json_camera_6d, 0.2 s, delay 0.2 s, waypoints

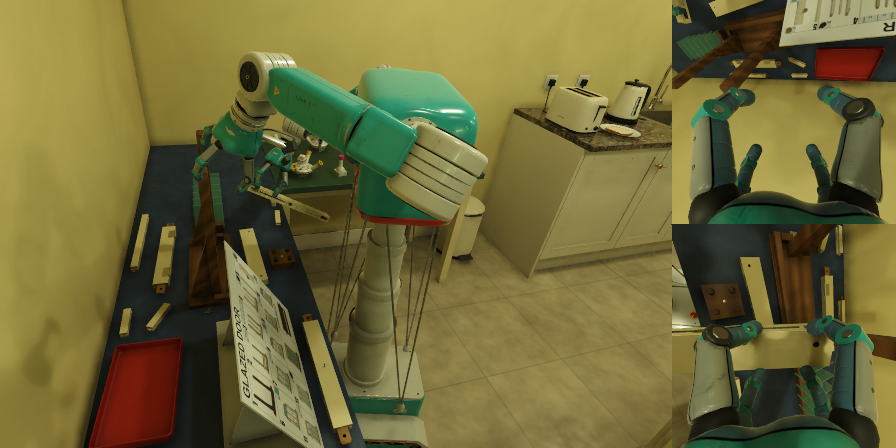R -217 -111 1227, -46 88 11, -80 -46 38, 62, tips 0 -39 123, 40 0 122, 0 36 122, -38 0 122. L -210 -102 730, -51 54 67, 63 77 -14, 89, tips 0 54 124, 48 0 124, 0 -48 124, -48 0 124. Base. Camera 1585, 7 -83 -55
{"right": {"position": [-0.217, -0.111, 1.227], "rotation": [-0.387, -0.084, -0.918, -0.800, -0.464, 0.380], "gripper": 0.062, "thumb": [0.000, -0.039, 0.123], "index": [0.040, 0.000, 0.122], "middle": [0.000, 0.036, 0.122], "ring": [-0.038, 0.000, 0.122]}, "left": {"position": [-0.210, -0.102, 0.730], "rotation": [0.585, -0.350, 0.732, 0.627, 0.767, -0.135], "gripper": 0.089, "thumb": [0.000, 0.054, 0.124], "index": [0.048, 0.000, 0.124], "middle": [0.000, -0.048, 0.124], "ring": [-0.048, 0.000, 0.124]}, "base": [0.000, 0.000, 0.000]}

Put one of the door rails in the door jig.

{"right": {"position": [-0.225, -0.103, 1.160], "rotation": [-0.524, -0.324, -0.788, -0.664, -0.423, 0.616], "gripper": 0.047, "thumb": [0.000, -0.012, 0.113], "index": [0.004, 0.001, 0.106], "middle": [-0.004, 0.002, 0.107], "ring": [-0.002, 0.001, 0.108]}, "left": {"position": [-0.203, -0.088, 0.799], "rotation": [0.494, -0.608, 0.622, 0.797, 0.603, -0.043], "gripper": 0.060, "thumb": [0.000, 0.041, 0.124], "index": [0.030, 0.000, 0.124], "middle": [0.000, -0.030, 0.124], "ring": [-0.030, 0.000, 0.124]}, "base": [0.000, 0.000, 0.002]}
